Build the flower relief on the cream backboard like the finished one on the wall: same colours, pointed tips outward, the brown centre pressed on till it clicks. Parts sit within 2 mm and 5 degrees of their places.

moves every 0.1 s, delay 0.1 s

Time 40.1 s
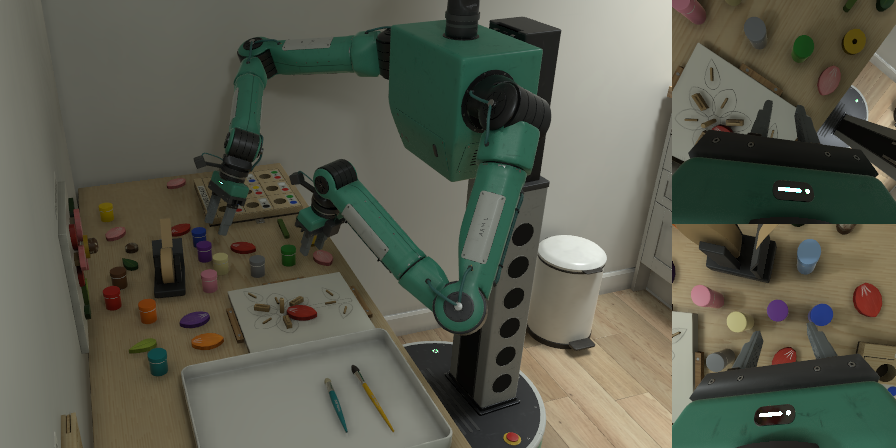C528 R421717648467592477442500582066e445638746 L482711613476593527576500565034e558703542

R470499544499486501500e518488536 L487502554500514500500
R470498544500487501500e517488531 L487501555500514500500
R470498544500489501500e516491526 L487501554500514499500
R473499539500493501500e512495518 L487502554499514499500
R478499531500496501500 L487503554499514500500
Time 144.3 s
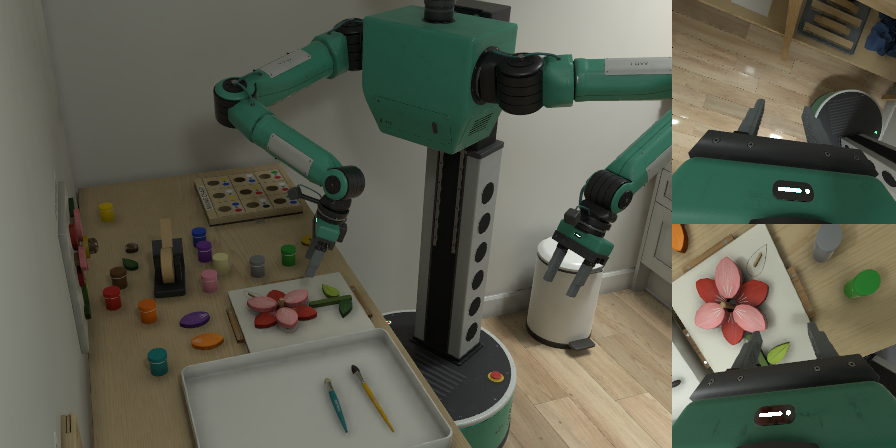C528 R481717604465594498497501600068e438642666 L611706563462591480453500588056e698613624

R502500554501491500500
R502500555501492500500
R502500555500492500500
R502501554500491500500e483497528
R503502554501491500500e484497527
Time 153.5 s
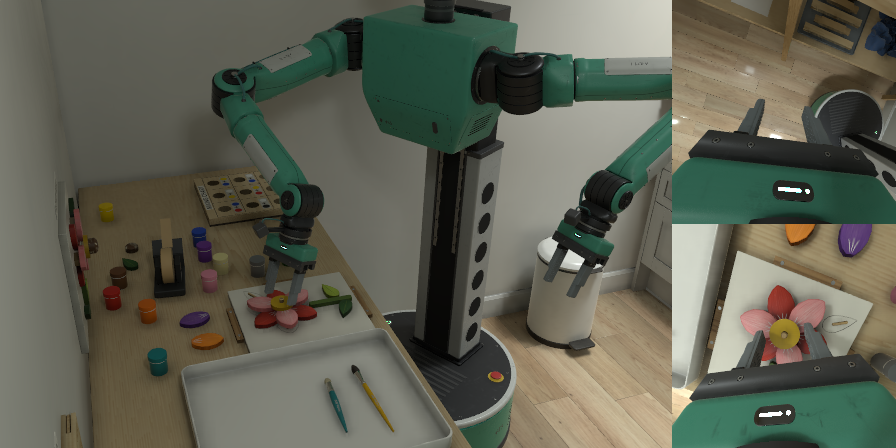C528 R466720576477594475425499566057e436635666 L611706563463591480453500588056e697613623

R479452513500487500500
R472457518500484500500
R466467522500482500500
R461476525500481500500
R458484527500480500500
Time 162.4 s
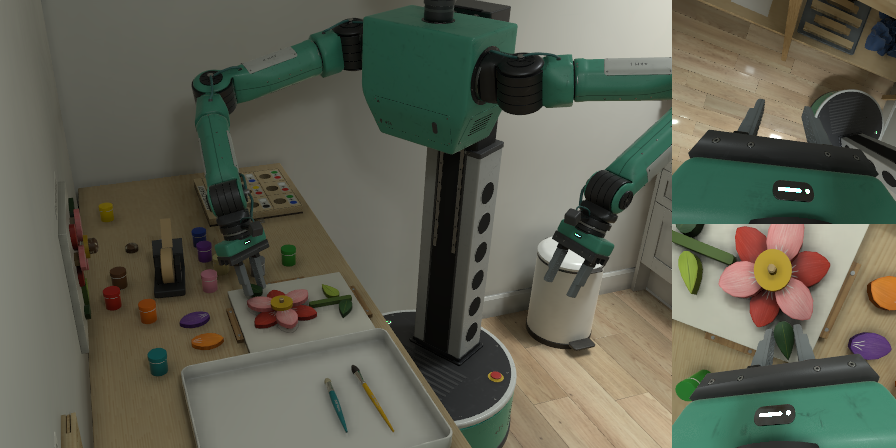C528 R452727591526594477433500425029e421644689 L611706563463591480453500588056e698613624

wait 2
R499501501
R499504502500500501500
R500505502
R500503501
R500503501
R500503501
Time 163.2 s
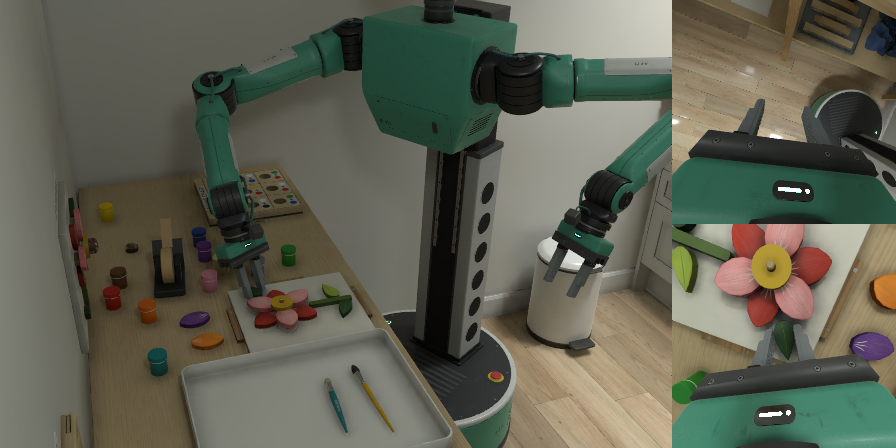C528 R452729591525594477433500425029e422645689 L611706563463591480453500588056e698613624

R500503502
R500502502
hold
hold
hold
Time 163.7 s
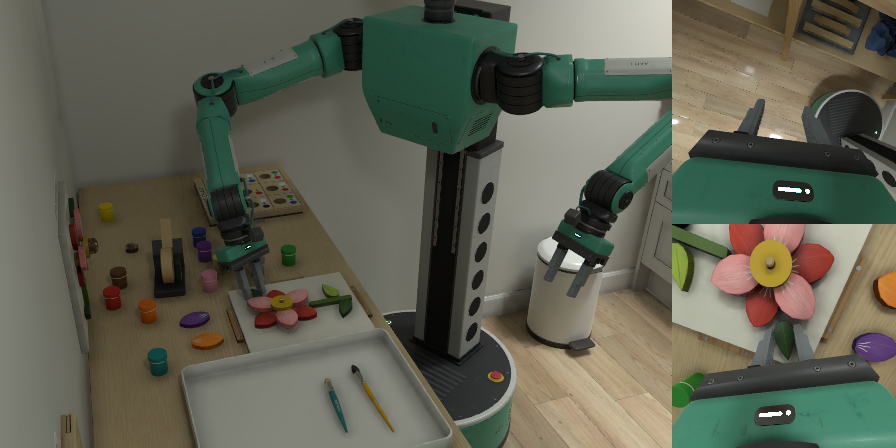C528 R452731591525594477433500425029e422646689 L611706563463591480453500588056e698613624

R500499501
hold
hold
R500499501500500500511
hold
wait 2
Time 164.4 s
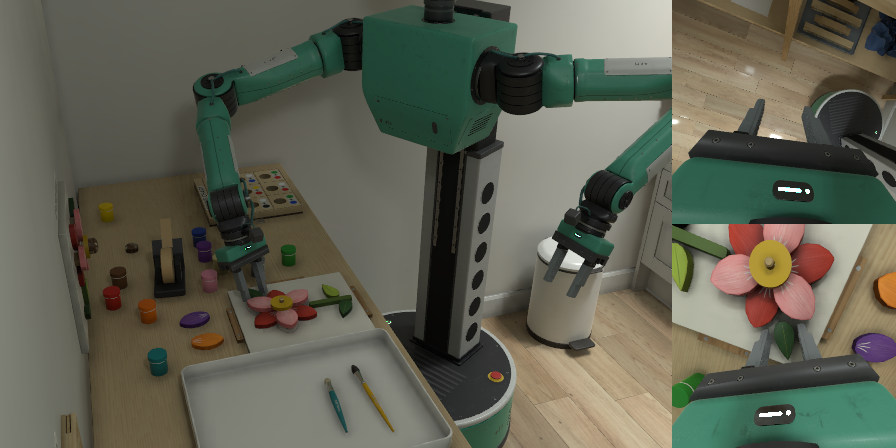C528 R452731591525594478433500425040e422646689 L611706563463591480453500588056e698613624

R499495502
R497487504
R492476508500502500512
R486465515500504500500
R480459520500509499500
R477459521499514499500e486474529
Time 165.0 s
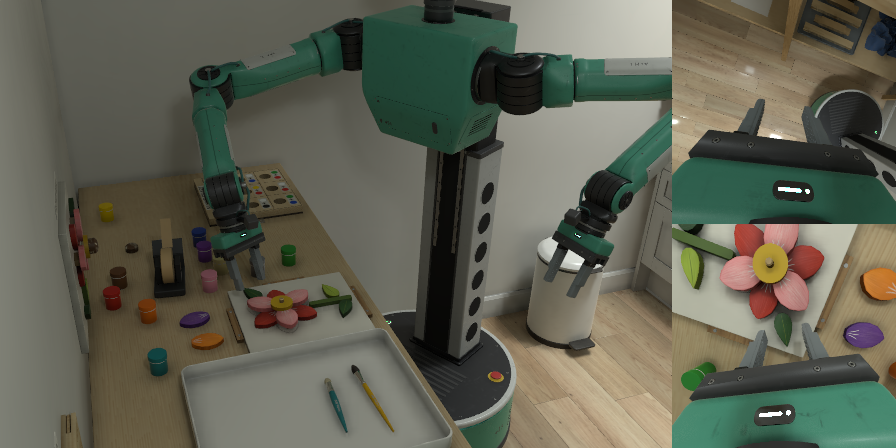C528 R448721594524594477431500427052e419641694 L611706563462591480453500588056e698613624

R475462522499517499500e487473532
R474466522499519499500e489477533
R473471524499519499500
R471475525499519499500
R468480527499519499500
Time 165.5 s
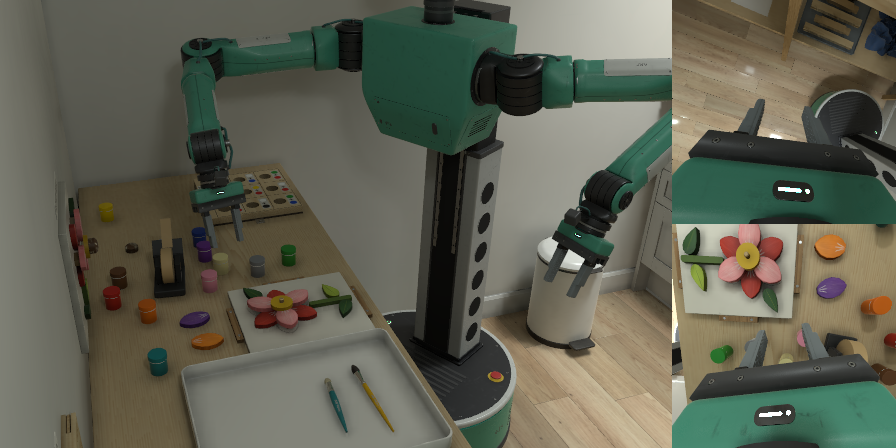C528 R435703605517593468412500452052e412628711 L611706563462591480453500588056e698614624

R467483528499519500500
R466487529499519500500
R465490530499519500500
R464492530499519500500
R464494530499518500500e501495529
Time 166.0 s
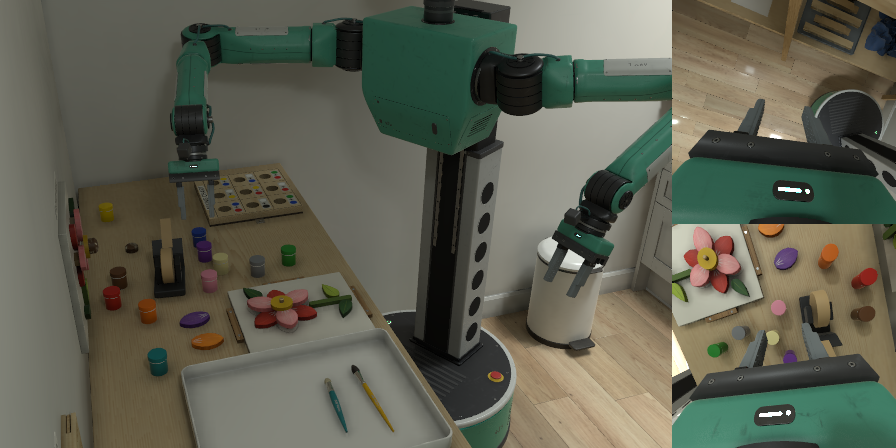C528 R416694619505593462401500486052e409624730 L611706563462591480453500588056e698614624

R464497530499518500500e502494528
R464499530499519500500
R464500530499519500500
R464502530499519500500
R465506530499519500500
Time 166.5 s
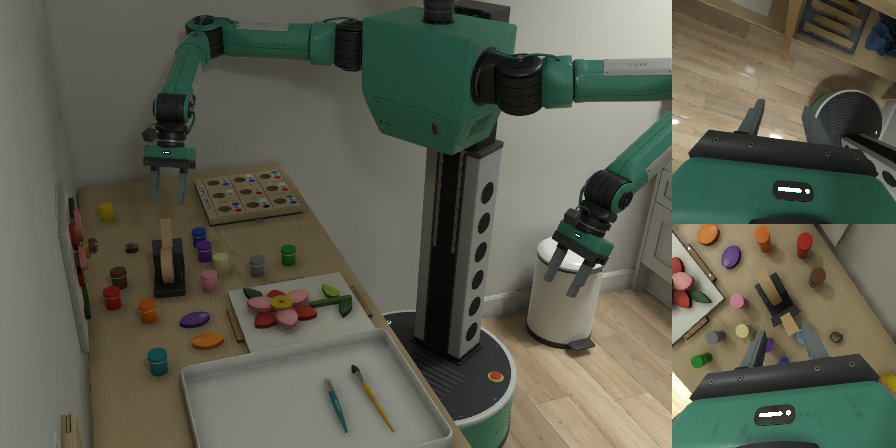C528 R397693633492592461402500520052e410623745 L611706563463591480453500588056e698614624

R465511530499519501500
R466516528499519501500
R469522526499519501500e502505508
R474531523499518501500e501508503
R478540519499515501500e500511499
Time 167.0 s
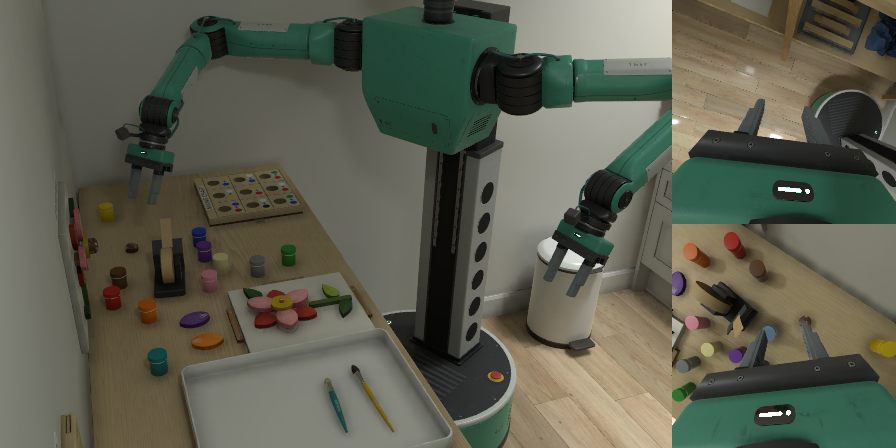C528 R378701648478591465415500553052e411625754 L611706563463591480453500588056e698613624

R485543514500511500500
R492535508
R497524504500502501500
R500515501
R501507500
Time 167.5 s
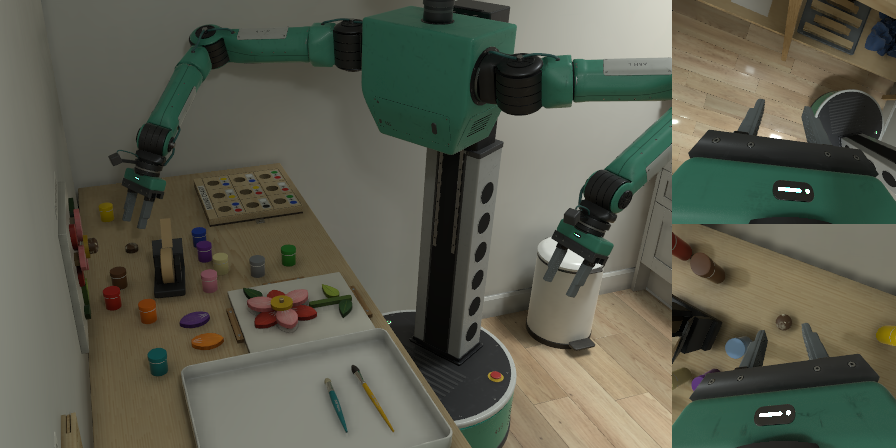C528 R370720654472591469425500566052e411631752 L610706563463591480453500588056e698614624

hold
hold
hold
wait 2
R499505499
R497512496
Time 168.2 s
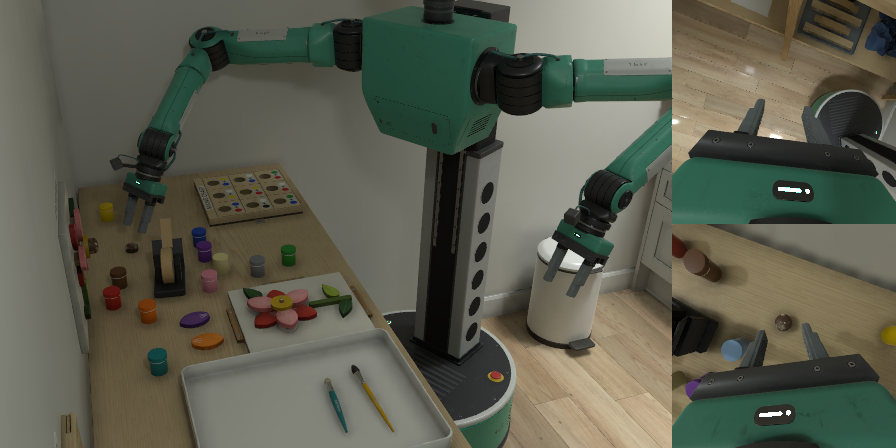C528 R370722654471591469425500567052e411632751 L611706563463591480453500588056e698614624

R496520494
R495524492
R495520494
R496513496
R498506499
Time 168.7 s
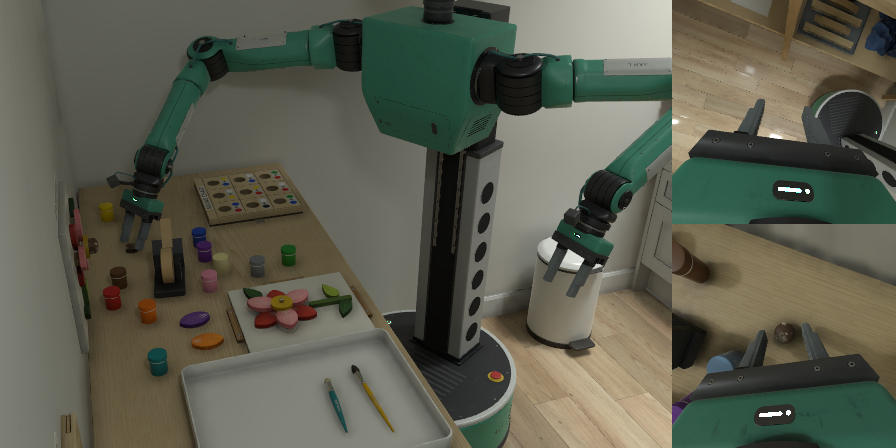C528 R368732650472591469425500566052e410637745 L610706563463591480453500588056e698614624

R500503499
hold
R500500500
R500499501500500500460
R500499501500500500460
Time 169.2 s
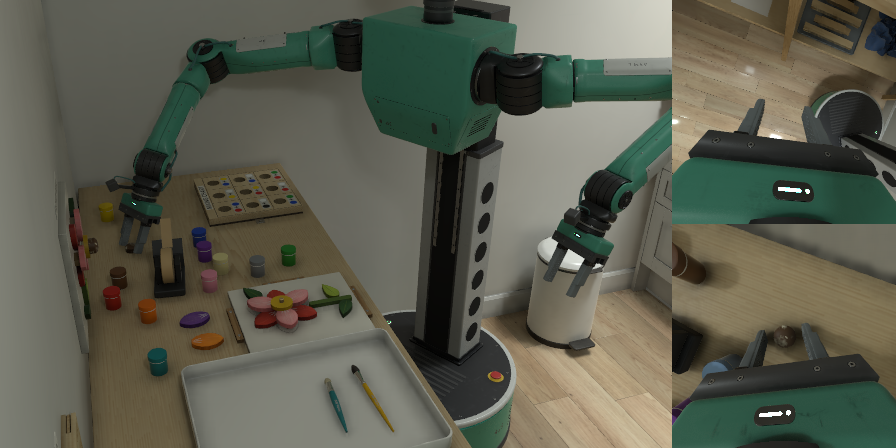C528 R367734649472591469425500566052e410639743 L611706563463591480453500588056e698614624

R500499501500500500460
R500499501500500500469
R501499501
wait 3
R500491501e499494499
R500481501
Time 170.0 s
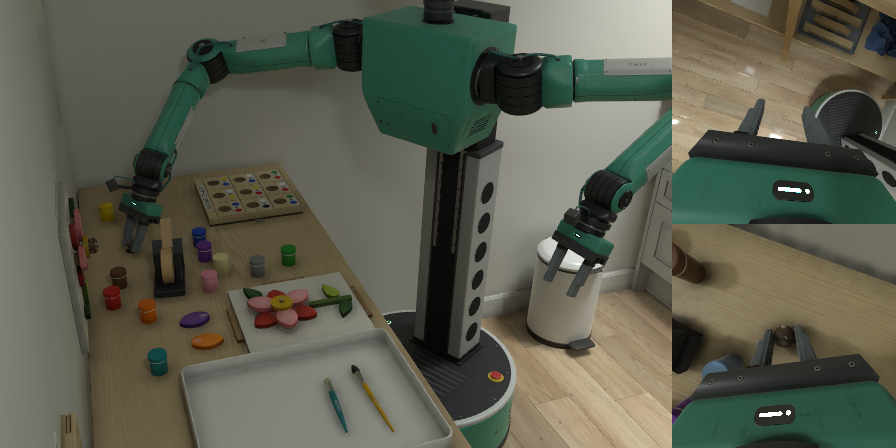C528 R367734650472591469425500566031e410639743 L611706563463591480453500588056e698614624

R501467501
R501455500
R501447501
R502446500e501478512
R509449494
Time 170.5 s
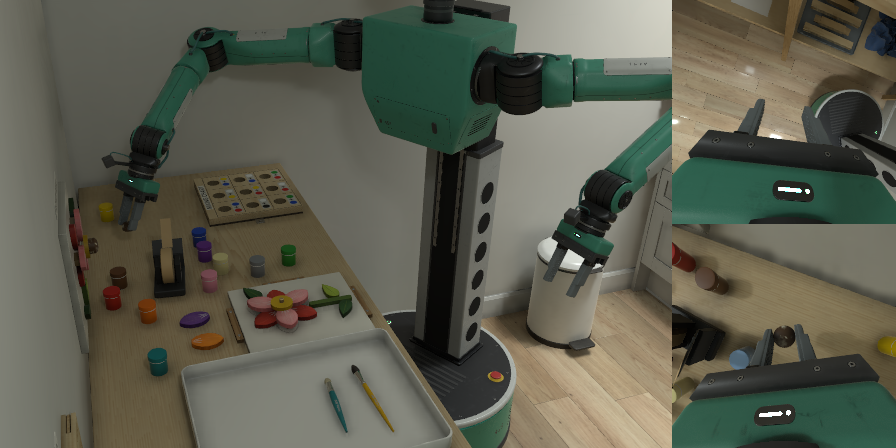C528 R367715650472591469425500566031e410631749 L611706563463591480453500588056e698613624

R518455486
R529471478
R538486471
R543496467e496497474
R543498467e496497471
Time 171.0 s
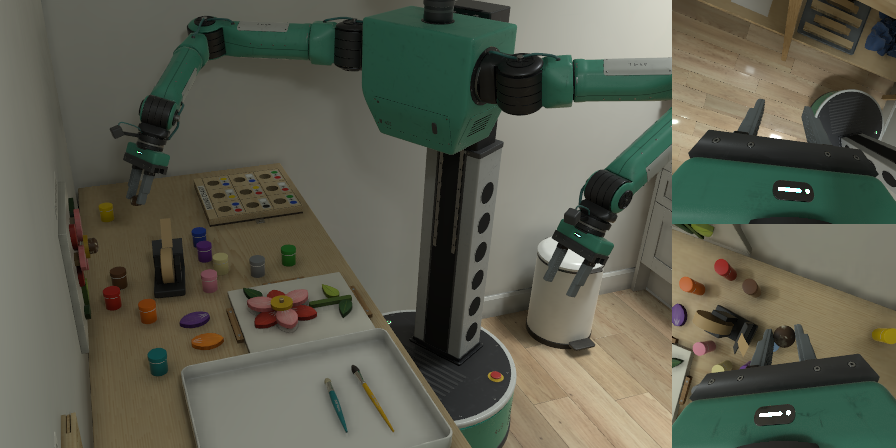C528 R379697641472591469425500567031e410624747 L611706563463591480453500588056e698614624

R543499468e497499470
R544500468e498500468
R544500468e499500466
R543499467e500500463
R542499467e502500462
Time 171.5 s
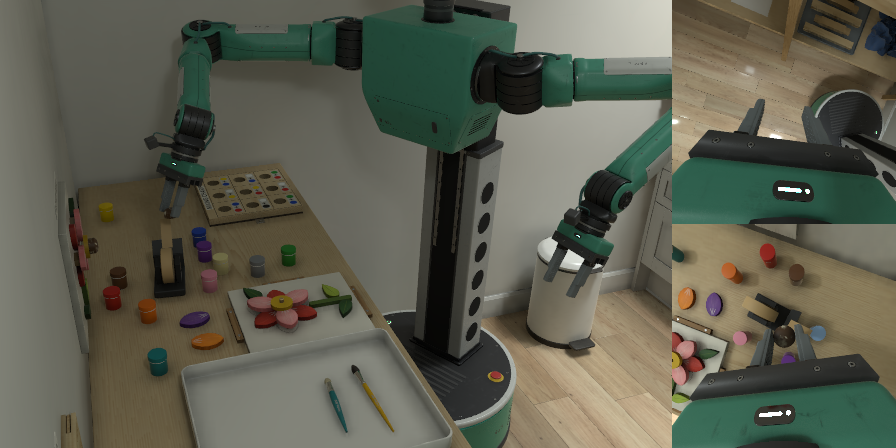C528 R403697624471591469425499567031e409623730 L611706563463591480453500588056e698613624

R543499467e504500458
R543500468e506500458
R543498468
R543499468499500499500
R543499468
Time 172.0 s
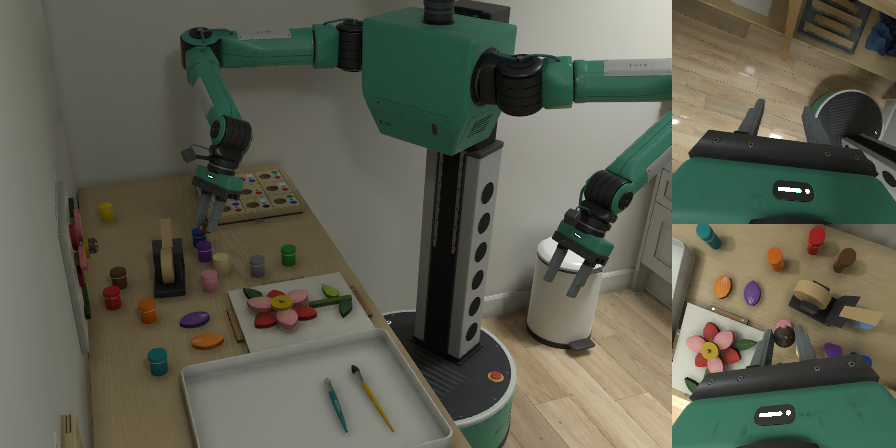C528 R426697606471591469425499567031e412623708 L611706563463591480453500588056e698614624

R543500468
R542499468e518501454
R542499468e520500455
R542500469e522502458
R541506470
